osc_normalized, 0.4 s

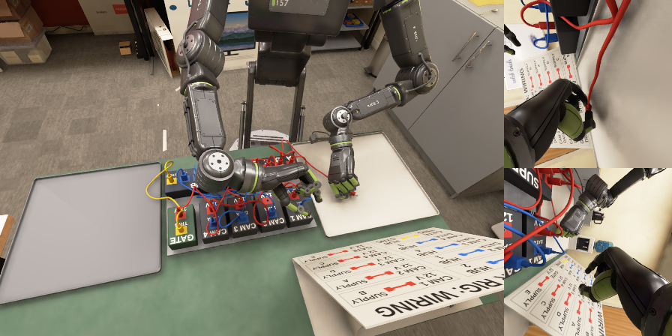R 626 36 169, 48 73 -48, -77 62 15, 13, tips 15 27 124, 15 67 125, 6 43 74, -10 41 66, -22 39 59. L 504 206 16, 43 66 -61, -83 55 1, 1, tips 18 -35 106, 19 -58 109, 7 -45 63, -10 -43 56, -22 -41 51. Base. Camera 856 -102 625, -57 1 -82, -6 100 5

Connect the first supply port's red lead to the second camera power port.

[0.000, 0.000, 0.000, 0.000, 0.000, 0.000, 0.73, 0.000, 0.000, 0.000, 0.000, 0.000, 0.000, 0.000, 0.000, 0.000, 0.000, 0.000, 0.000, 0.000, 0.000, 0.000, -0.002, -0.001, 0.083, 0.009, -0.006, -0.001, 0.99, 0.000, 0.000, 0.000, 0.000, 0.000, 0.000, 0.000, 0.000, 0.000, 0.000, 0.000, 0.000, 0.000, 0.000, 0.000, 0.000, 0.000, 0.000]
